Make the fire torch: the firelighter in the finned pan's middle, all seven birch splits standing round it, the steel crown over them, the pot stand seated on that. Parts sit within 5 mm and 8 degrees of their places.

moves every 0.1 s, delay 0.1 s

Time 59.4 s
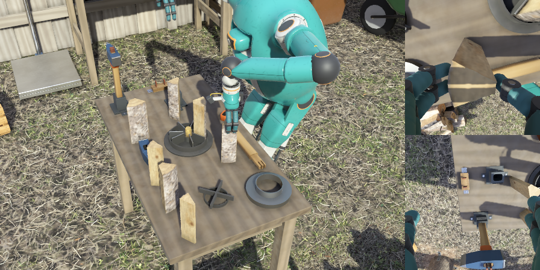C540 R459692684500600500540500408126t500425646i512574647m488574647e458665751 L522748567500600501491499600046t500532646i512468647m488469647e587672534

Lt500473490i500521494m500520494
Lt500463483i500529490m500528490
Lt500464484
L500493500t500464484i500530490m500529490
L500482500
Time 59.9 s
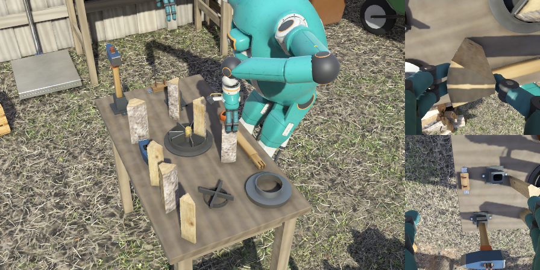C540 R459692684500600500540500408126t500425646i512574647m488574647e458665751 L522749567500600501491499600042t500529645i512469647m488470647e586672534

L500472500t500465485
L500466500
L500472500
L500486500
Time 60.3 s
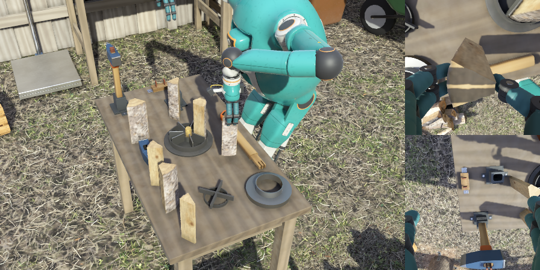C540 R459692684500600500540500408126t500425646i512574647m488574647e458665751 L522738567500600501491499600042t500529645i512469647m488470647e589668535

hold
hold
L487496499500493500500
L473491498500485500500
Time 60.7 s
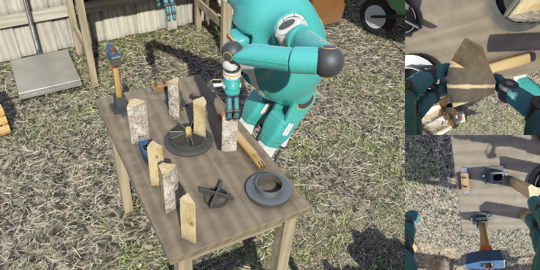C540 R459692684500600500540500408126t500425646i512574647m488574647e458665751 L522735567500600501491499600042t500529645i512469647m488470647e589667535

L456487497499476500500e457511494
L445484495499468499500e446510498
L441484495500461500500e443509503
L444487496500456500500e449508506
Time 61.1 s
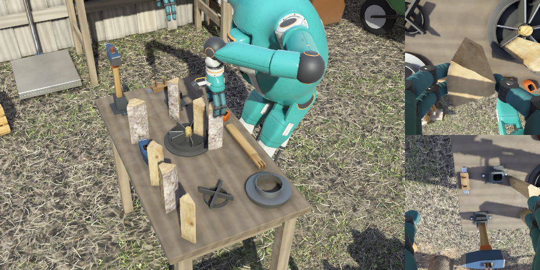C540 R459692684500600500540500408126t500425646i512574647m488574647e458665751 L505729566501600500458500591042t500529645i512469647m488470647e572672534

L449489496499452501500e455504509
L455495498499449500500e459503511
L463498501499447500500e466502511
L471499505499446500500e474500510
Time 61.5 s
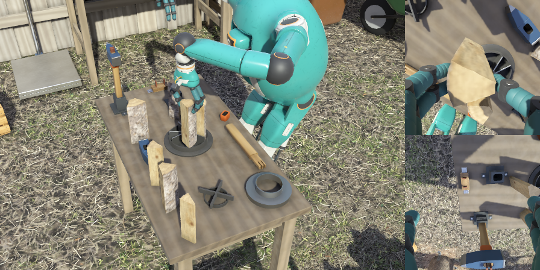C540 R459692684500600500540500408126t500425646i512574647m488574647e458665751 L483725564501600501409500542042t500529645i512469647m488470647e552674537

L480499513499446501500
L488500520499445501500
L496499528500446500500
L501501535500448500500
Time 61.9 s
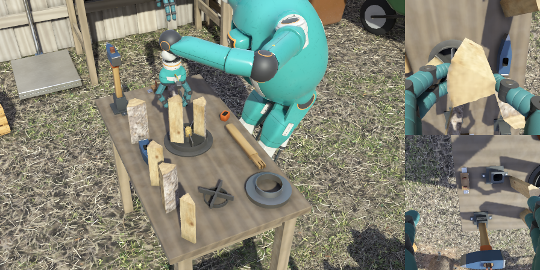C540 R459692684500600500540500408126t500425646i512574647m488574647e458665751 L473725569500600501407500464042t500529645i512469647m488470647e542674541

L505503541500451500500
L507504544500455500500
L507505546500460500500e484497510
L507507546501465500500e482497512
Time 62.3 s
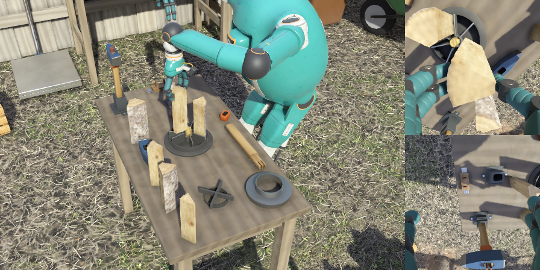C540 R459692684500600500540500408126t500425646i512574647m488574647e458665751 L475726586500600501454501411042t500529645i512469647m488470647e537674544

L507508546501470500500e481498513
L507508543501474499500
L506506537501478499500
L505505529501483500500
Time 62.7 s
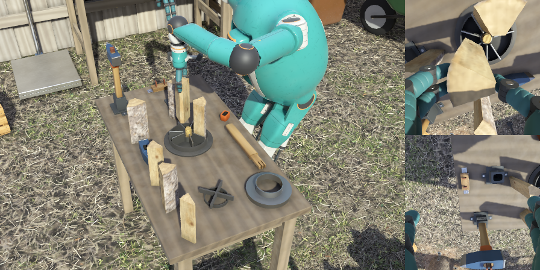C540 R459692684500600500540500408126t500425646i512574647m488574647e458665751 L478730606500600501498501400042t500529645i512469647m488470647e528673550

L503503517500490500500
hold
hold
hold
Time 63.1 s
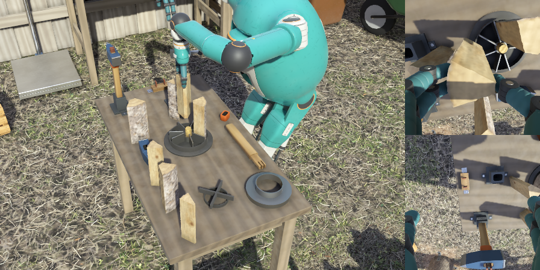C540 R459692684500600500540500408126t500425646i512574647m488574647e458665751 L479731614500600501515501401042t500529645i512469647m488470647e524674554

hold
L501501494501501500500
L502504487
L503508485
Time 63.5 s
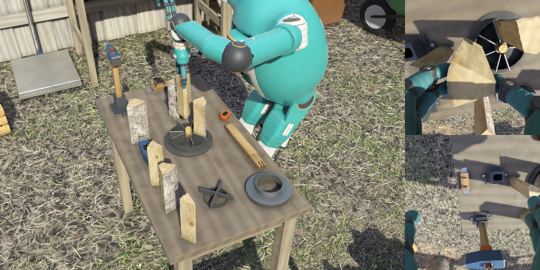C540 R459692684500600500540500408126t500425646i512574647m488574647e458665751 L479732613500600502514502401042t500529645i512469647m488470647e525674553

L503511486
L502511489
L501510490
L501508493
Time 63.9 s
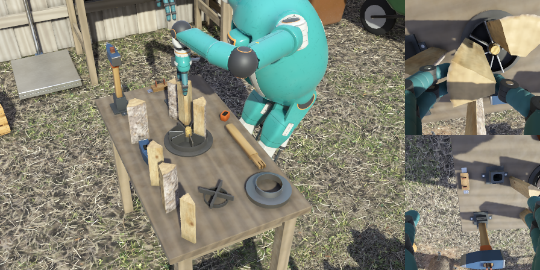C540 R459692684500600500540500408126t500425646i512574647m488574647e458665751 L480736607500600502514502401042t500529645i512469647m488470647e529676549

L501507494
L501508497
L500511499
L500512500
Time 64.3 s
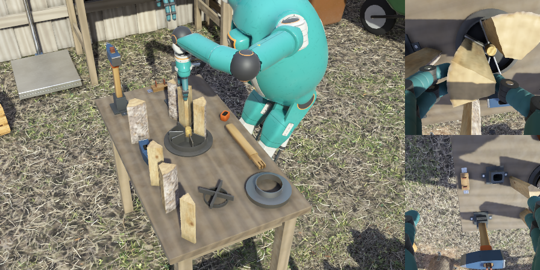C540 R459692684500600500540500408126t500425646i512574647m488574647e458665751 L481740604500600502514502401042t500529645i512469647m488470647e531678548

L500512500
L500511501
L500509500
L500505500
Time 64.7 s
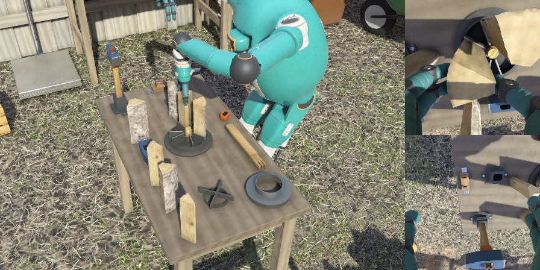C540 R459692684500600500540500408126t500425646i512574647m488574647e458665751 L481745604500600502514502401042t500529645i512469647m488470647e530681548

hold
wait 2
Lt500482495i500516496m500516496
Lt500501500i500501500m500501500
Lt500501500i500499500m500499500
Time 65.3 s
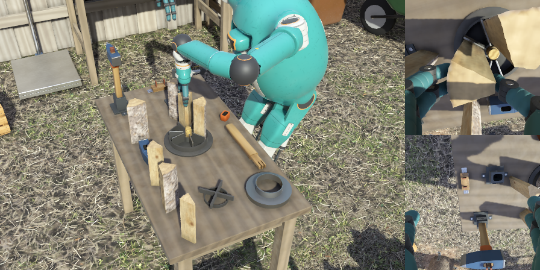C540 R459692684500600500540500408126t500425646i512574647m488574647e458665751 L481746604500600502514502401044t500530645i512469647m488470647e530682548

Lt500502500i500497500m500497500
Lt500502500i500496500m500496500
Lt500508500i500492500m500492500
Lt500509500i500492500m500492500
Lt500507500i500495500m500494500
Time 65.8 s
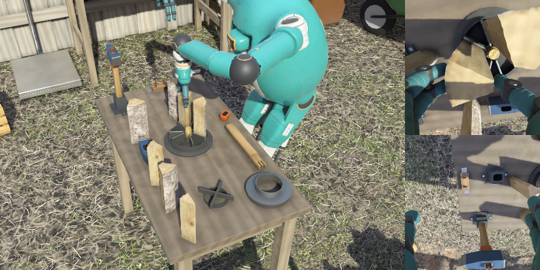C540 R459692684500600500540500408126t500425646i512574647m488574647e458665751 L481746604500600502514502401055t500536645i512463647m488464647e530682548

Li500499500m500498500
hold
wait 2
L500494500
L500483500
